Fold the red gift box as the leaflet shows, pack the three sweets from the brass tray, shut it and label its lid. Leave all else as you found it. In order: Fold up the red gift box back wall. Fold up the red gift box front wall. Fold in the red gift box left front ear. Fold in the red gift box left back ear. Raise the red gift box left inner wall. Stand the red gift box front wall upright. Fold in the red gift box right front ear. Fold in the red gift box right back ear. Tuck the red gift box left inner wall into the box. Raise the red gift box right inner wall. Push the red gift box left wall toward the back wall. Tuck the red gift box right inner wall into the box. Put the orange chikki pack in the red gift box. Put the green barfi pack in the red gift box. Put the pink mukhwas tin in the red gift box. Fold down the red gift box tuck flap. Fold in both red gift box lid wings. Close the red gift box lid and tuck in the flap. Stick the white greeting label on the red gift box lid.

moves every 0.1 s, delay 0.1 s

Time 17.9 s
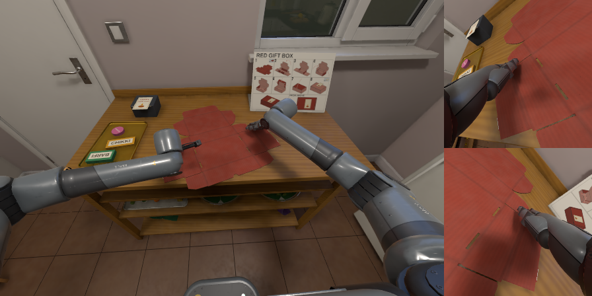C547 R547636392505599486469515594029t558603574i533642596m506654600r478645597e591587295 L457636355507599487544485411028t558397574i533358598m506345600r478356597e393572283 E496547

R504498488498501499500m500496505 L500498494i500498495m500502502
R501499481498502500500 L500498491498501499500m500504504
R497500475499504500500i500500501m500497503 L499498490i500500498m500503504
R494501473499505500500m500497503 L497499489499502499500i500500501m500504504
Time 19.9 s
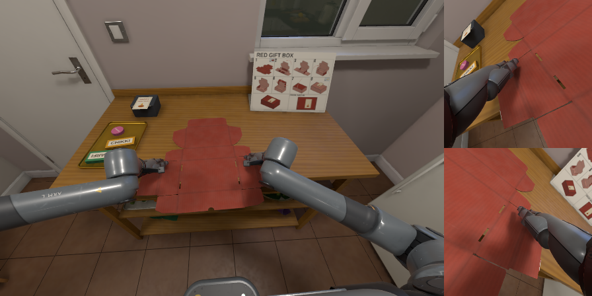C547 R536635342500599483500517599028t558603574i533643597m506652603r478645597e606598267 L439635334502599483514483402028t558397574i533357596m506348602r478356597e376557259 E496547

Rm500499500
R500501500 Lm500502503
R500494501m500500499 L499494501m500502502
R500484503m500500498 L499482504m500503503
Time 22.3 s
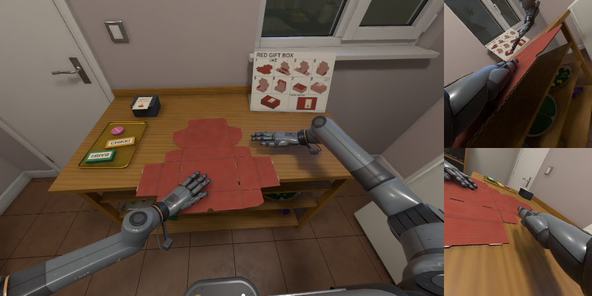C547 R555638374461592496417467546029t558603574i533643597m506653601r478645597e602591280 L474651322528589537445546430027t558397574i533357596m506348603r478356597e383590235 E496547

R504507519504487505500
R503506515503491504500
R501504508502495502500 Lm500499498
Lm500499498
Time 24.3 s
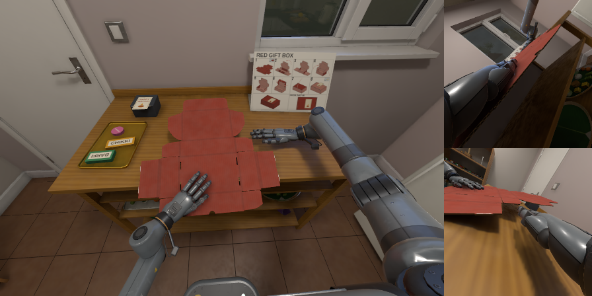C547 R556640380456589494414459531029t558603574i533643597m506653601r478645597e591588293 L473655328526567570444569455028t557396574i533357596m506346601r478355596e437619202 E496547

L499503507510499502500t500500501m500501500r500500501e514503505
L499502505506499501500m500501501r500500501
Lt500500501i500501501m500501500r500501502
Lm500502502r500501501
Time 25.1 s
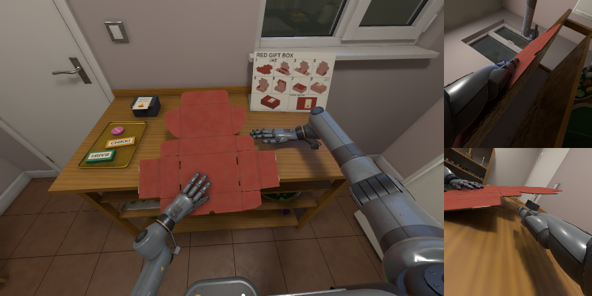C547 R553640380456589494413459529029t558603574i533643597m506653601r478645597e590588294 L473656330525560576444573461029t561398574i533357596m506347601r478356596e441619203 E496547

R461503507503494500500 Lt498499500m500502502
R451504507503493500500 Lt498499500i500502502r500501502
R448504507503493500500 Li500502502m500502502
R451503505503494500500 Lt499500500
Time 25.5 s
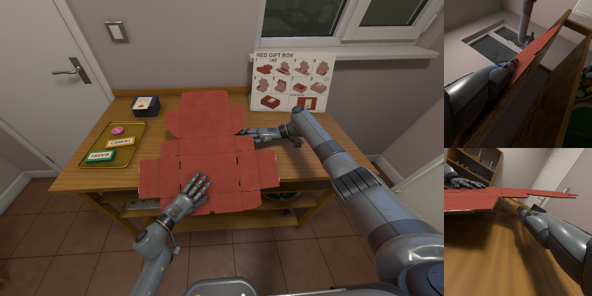C547 R534641383456590493411458518029t558603574i533643597m506653601r478645597e579588300 L473656330525560576444573461028t559397574i533357597m506347601r478356597e441619203 E496547

R460502502 Li500502502r500501500
R472501500e493502502 Li500501500r500501501
R487500499e500501501 L500501501495500501500r500501500
R497500500 L500500498491500501500t499500500r500499500e471497499
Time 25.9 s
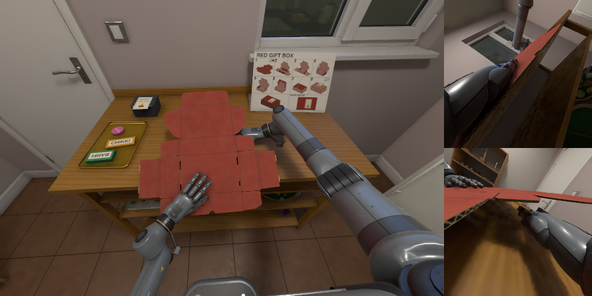C547 R521642384457590493411458515029t558603574i533643597m506653601r478645597e575589302 L473655330526561575444572460027t557397574i533358597m506348602r478356598e439619203 E496547

L500499496487499502500i500501499
L501499494484499502500t499500500i500501499m500501501e441489508
L502498493482499502500i500502500
Rt502499500 L503497493482499502500t502500500i500500498
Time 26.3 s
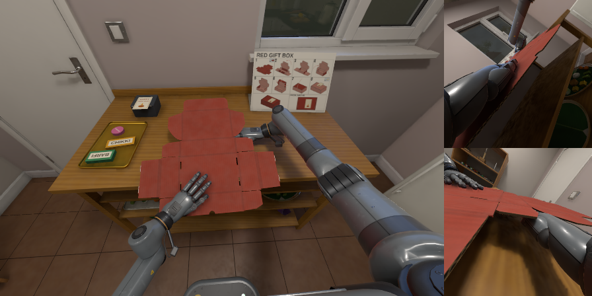C547 R521642384457590494411458515028t558603574i533643597m506653601r478645597e575589302 L474654326525575561443562446028t555396574i533357597m506346600r478355596e416614206 E496547

L503497494482499502500i500499497r500504504
L501498494481500502500i500500498r500504504
Rt502499500 L498499494481500503500i500501502
R499500504500499500500 L496501495481499504500t501500500i500502503m500503504r501505505
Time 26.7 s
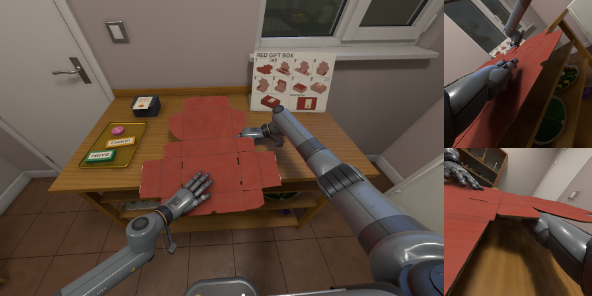C547 R521642383456590493411458516029t558603574i533643597m506653601r478645597e575589302 L475650323524587543443549434028t558397574i533357595m506346600r478354595e388598227 E496547

R498499512500498501500 L497503497483499503500i500502503r500502501
R496497515501498502500t503500500 L496506498485499503500i500499500r501506505
R496497509t496502500 L496508499t501500500i500499500m500504505r500504502
R499499504500499500500t494503500 Lt499500500i500499499m500505506
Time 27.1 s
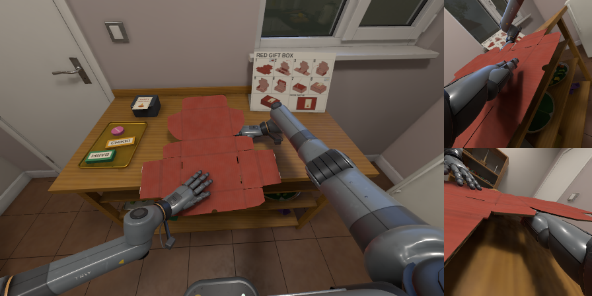C547 R519641387455589493411456513030t561602574i533643597m506653601r478645597e566582308 L475649321523592532443539428030t560397574i533357596m506343597r478351590e382588238 E496547

Rt496502500 Lt499500500r501507507
R500498500499500500500t497501500i500501499 Lt497499500m500507508r501507509
Lt495498500m500508510r501508510
Lt498499500m500509510r501509511
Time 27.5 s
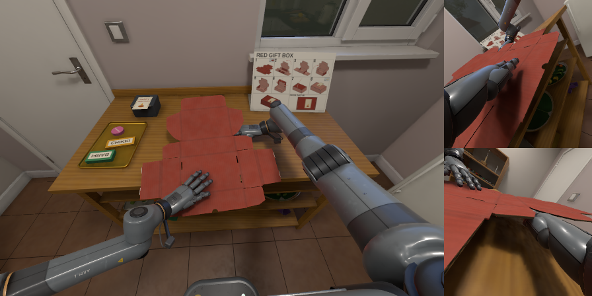C547 R519641387455589493411456512028t556604574i533644596m506653601r478645597e564580309 L475649321523592532443539428030t558397574i533357596m506343596r478351589e381588239 E496547

R500497502500500500500i500499501 Lm500510511r501512513
R496486500502498498500i500499500 Lm500511512r501510512
R492474498503495497500i500499500e524507491 Lr501510512
R491470493503495496500e527503492 Lr501510513
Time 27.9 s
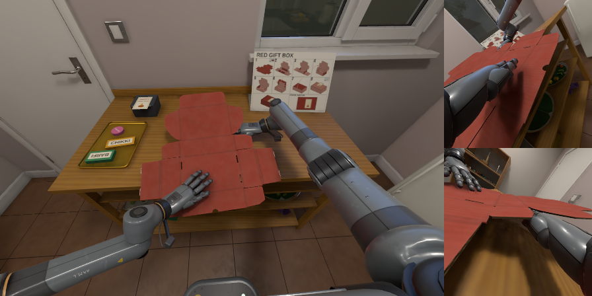C547 R518635387457590494410458508027t555604574i533642597m506653601r478645597e570583307 L475648322523592533443540428029t557396574i533357596m506344597r478352590e381588238 E496547

R492471486504496495500 Lm500511512r501511514
R494474478505496495500 Lr502513515
R496480469503496494500t502500500 Lm500512513r502514516
R498490461499495491500t504499500 Lm500512513r502515517
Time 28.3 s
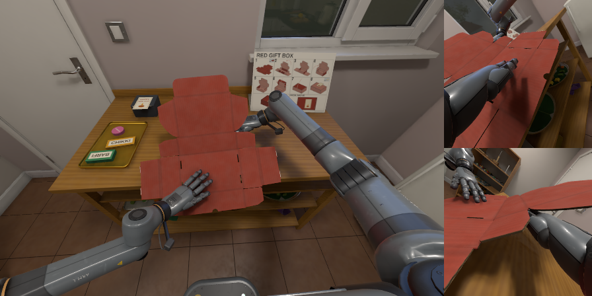C547 R516624378466594497406466501026t551605574i533642596m506653601r478645597e585586300 L475647321523591535443542430028t558396574i533357596m506345599r478351590e382589237 E496547

R500502460496494489500t507498499 Lm500513513r502515517
R502512465494495488500i500499501 L496514505491498501500m500512513r502516516
R503518473493496488500t510497499i500501500 L496514506m500511511r502514515
R503519482494497490500t511496500i500501500 L496513505492498500500r502513512
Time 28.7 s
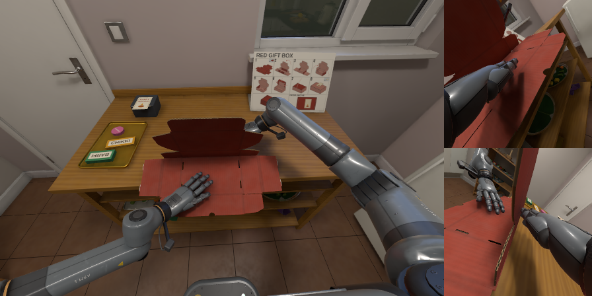C547 R517627362483598488402482497026t553605573i533642596m506653601r478645597e592586295 L475649321524591534442541430027t558396574i533357596m506349604r478359600e382590236 E496547

R503517489495499492500 L497509502495498500500r501510509
R503515492497499493500 L497510501m500508508r501509508
R501510495498499495500t505497500i500500499 L498511501495498500500m500507507r501508507
R500505499t501499500 L497511501496498500500r501507507
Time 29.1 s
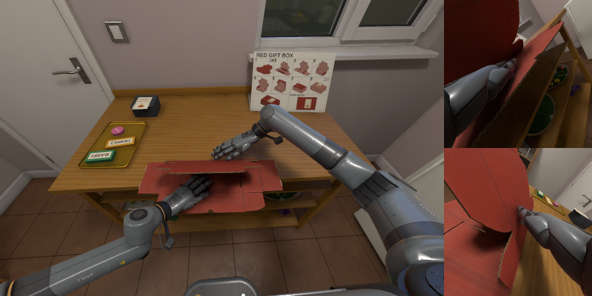C547 R518633357493598482400492496030t561602573i533643596m506653601r478645597e592586295 L475649322526590535443543430026t558396574i533357596m506349604r478359600e383592234 E496547

Rt499500500i500499500 L498511501496498500500m500507507r501507506
L498510502496498500500m500507507r501506506
Rt496502501i500500501 L498510502496498500500m500507506r501506506
Lm500506506r501505505
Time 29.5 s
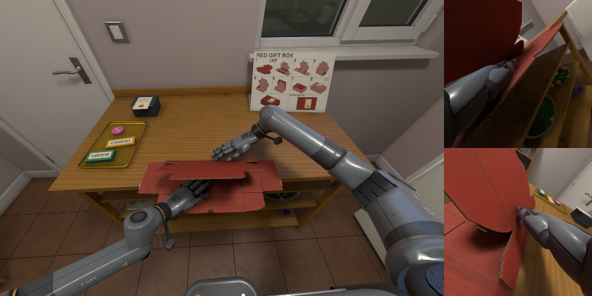C547 R519633357493598482400492496029t560602574i533643596m506653601r478645597e592586295 L476650322527589537444546431027t558396574i533357596m506349603r478358599e386595231 E496547

Rt495502500 L497508501m500506505
Rt495501500 Lm500506506r501505505
Rt496501500i500499501 Lm500505506
R499501502t501500500 Li500500501m500506506r501505505
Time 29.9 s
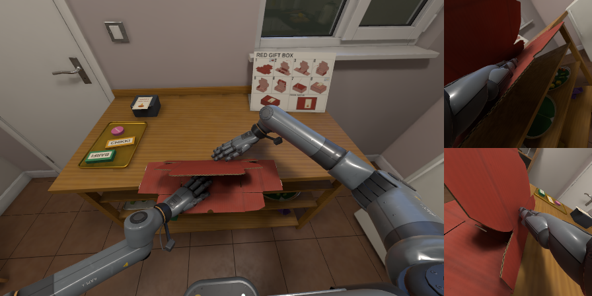C547 R519633357493598482400492496028t554604574i533643596m506653601r478645597e592586295 L476651322527589537444546431027t558396574i533357596m506348602r478357598e386595231 E496547

R498498507502500502500i500499501 Lt501501500m500505506r501504505
R498494514503500506500t504499500i500499500
R497493523504500508500t501500500 Li500500499m500505505r501504504
R497495530506501509500t502499500 Lt500500501m500506506
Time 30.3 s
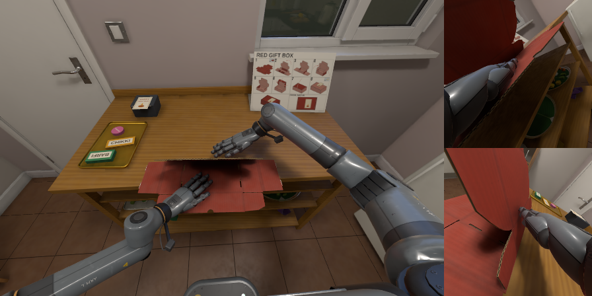C547 R518630363485598486401484496027t556604574i533642597m506653601r478645597e590587296 L476651322528589537445546431028t557397574i533357596m506348602r478356598e386595231 E496547

R497499532506502509500t503499500 Lt501500501m500506505
R498503532506503508500e485498510 Li500501500m500505505
R498507530506504507500e486498509 Li500500499
R499512527505504506500 Lt501500500
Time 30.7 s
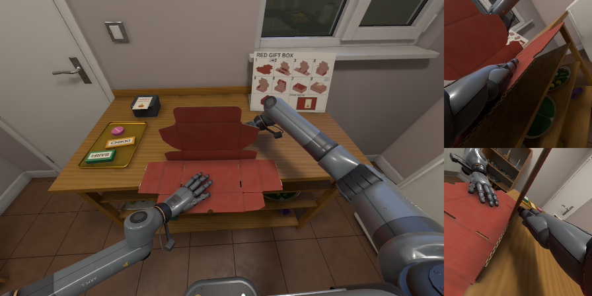C547 R516631376472596495404472498028t559603574i533642596m506653601r478645597e583586300 L476650322528589536445546430028t559397575i533357597m506348602r478357598e386595231 E496547

R500515521504503505500 Lt500500499i500499498r501503503
R500516517502503504500t499500500 Lt500500499i500499498
R501517514501503504500 Lt498499500m500504505
R502517512501502503500 Lt494497500i500500499m500504504
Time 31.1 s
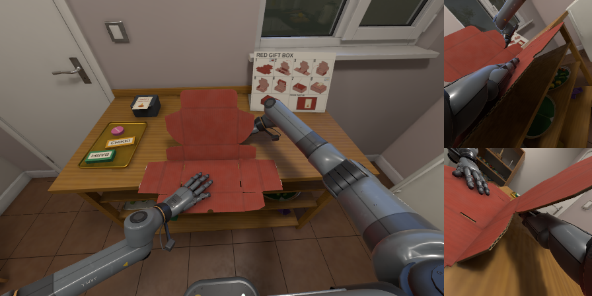C547 R516637384465594500406465501028t558603574i533642596m506653601r478645597e575586303 L476651322528589536445546430029t560398574i533357597m506348602r478356598e386595231 E496547

R509512509501501502500 Lt496498500i500499497
R519507505500501501500 Li500499496
R534500501 Lr501503503
R546494498 Li500498495m500505506
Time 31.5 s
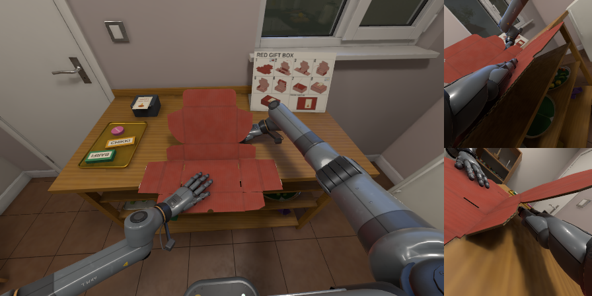C547 R525640386463593501407463503028t558603574i533642596m506653601r478645597e575585304 L476651322528589536445545430028t557396574i533356594m506347601r478356597e386595231 E496547

R552492495500500499500 Li500501501
R553492495 L498505500t501501500m500505506r501504505
R552492496499500499500e520488496 L499495500498499500500i500502504
R550491495499500498500 L500486496500500499500t502501501i500502504
